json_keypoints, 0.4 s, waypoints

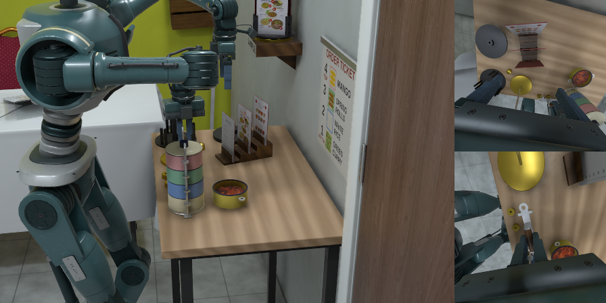R 288 102 136, 0 0 -100, 96 29 0, 12. L 399 257 267, 0 0 -100, 14 -99 0, 110. Base. Camera 463 -1502 812, -3 91 -41, 100 3 -1
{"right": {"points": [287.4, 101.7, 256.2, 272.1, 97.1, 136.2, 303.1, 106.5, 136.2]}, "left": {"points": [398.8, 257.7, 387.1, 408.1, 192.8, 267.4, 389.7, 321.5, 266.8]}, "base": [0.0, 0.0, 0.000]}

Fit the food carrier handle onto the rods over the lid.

{"right": {"points": [286.5, 92.8, 376.8, 273.2, 88.9, 256.8, 300.0, 96.7, 256.8]}, "left": {"points": [398.6, 257.4, 387.3, 407.9, 192.6, 267.6, 389.5, 321.3, 267.1]}}
